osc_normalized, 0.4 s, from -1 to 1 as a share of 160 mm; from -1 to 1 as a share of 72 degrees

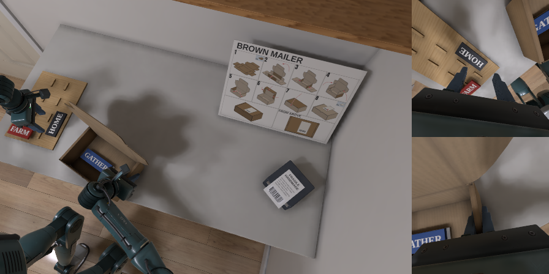R 490 -113 828, 57 1 -82, 1 -100 0, 9. L 449 247 906, -1 0 -100, -71 -70 0, 58. Base. Camera 449 -443 1792, 29 20 -93, 57 -82 0

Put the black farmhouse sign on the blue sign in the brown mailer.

[0.000, 0.000, 0.000, 0.000, 0.000, 0.000, 0.87, 0.024, 0.027, -0.039, 0.002, -0.003, 0.428, -0.05, 0.000, 0.000, 0.000]
